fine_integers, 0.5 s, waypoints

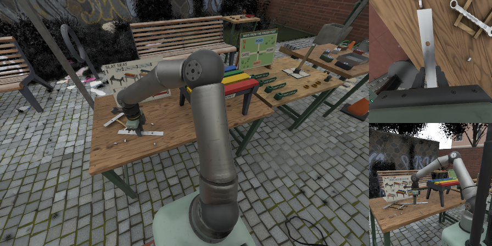R 503 176 113, 0 0 -100, 91 -42 0, 26. Camera 5 121 679, 62 -25 -75, -37 -93 0
50281,17603,11284,-26416,-16940,2,2551

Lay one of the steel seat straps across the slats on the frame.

55281,4129,20249,-30088,-8996,78,0
